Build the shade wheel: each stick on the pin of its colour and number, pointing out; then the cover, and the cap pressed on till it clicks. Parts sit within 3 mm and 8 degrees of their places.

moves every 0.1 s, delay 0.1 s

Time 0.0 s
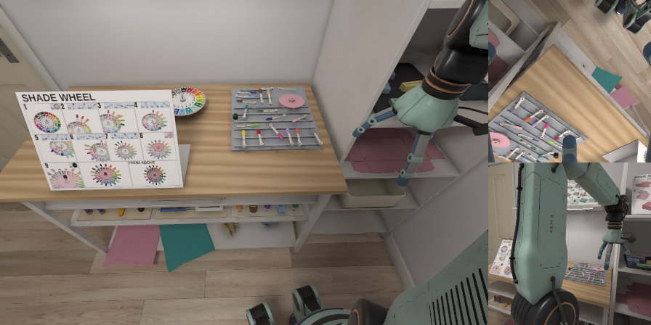C552 R580595333499600501406500467142t500418647i571541647m429541647e542509257

hold
R500498500
R500492500e500492500
R500484500e501484500
R500478501e501479499
R500474501e500479499
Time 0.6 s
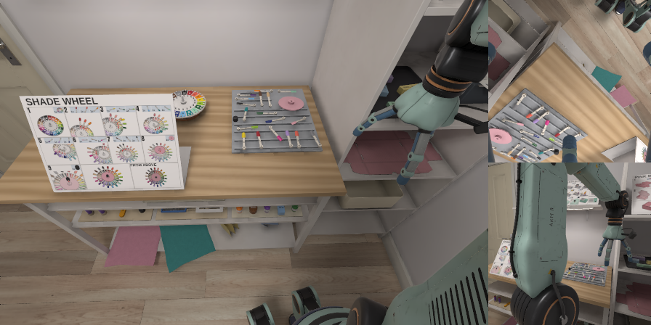C552 R580594333499600501406500467142t500418647i571541647m429541647e542508257

R500476501e500479499
R500478500e501479499
R500479501e501478499
R500479501501500500500e501478500
R499481500e501477500
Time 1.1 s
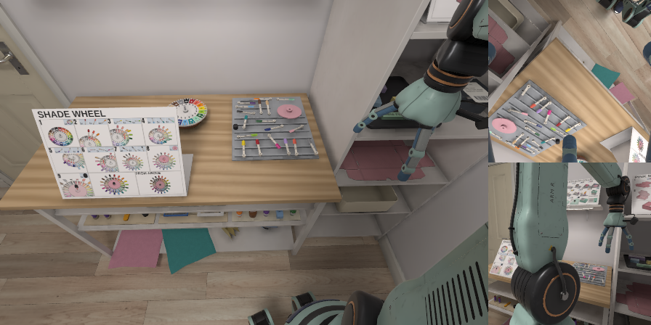C552 R580592334499600501406500467142t500418647i571541647m429541647e543508257

R500480500500500500500e502476500
R500481500e502476501
R500485500e503477502
R500493499499500500500e503482502
hold
